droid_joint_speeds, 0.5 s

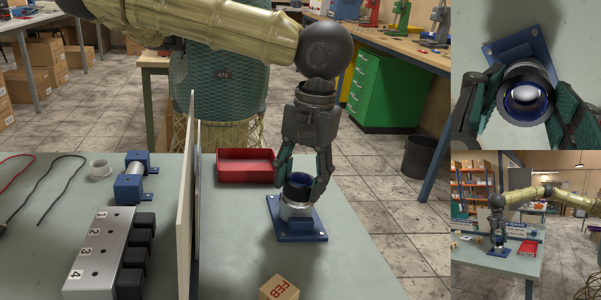R joints 107 12 74 81 109 81 -77, 800 119 945, 0 0 -100, -61 -79 0, 56. Torso joints 545. Base. Camera 1298 -52 1270, -88 6 -46, 5 100 4

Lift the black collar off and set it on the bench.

[-0.07, 0.02, 0.10, 0.00, -0.08, 0.07, -1.19, 0.55, 0.000, 0.000, 0.000, 0.000]
